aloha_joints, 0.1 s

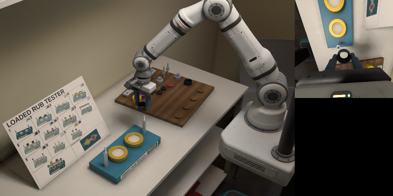R joints -24 32 107 -1 40 -65, 530 211 183, 1 -1 -100, 100 0 1, 44. Torso joints 537. Base. Camera -286 1307 1203, 47 -66 -58, -81 -59 1
[-0.427, 0.564, 1.875, -0.016, 0.698, -1.130, 0.40, 0.537, 0.000, 0.000, 0.000]

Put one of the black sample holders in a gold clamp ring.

[-0.525, 0.576, 1.796, -0.010, 0.764, -1.037, 0.32, 0.537, 0.000, 0.000, 0.000]
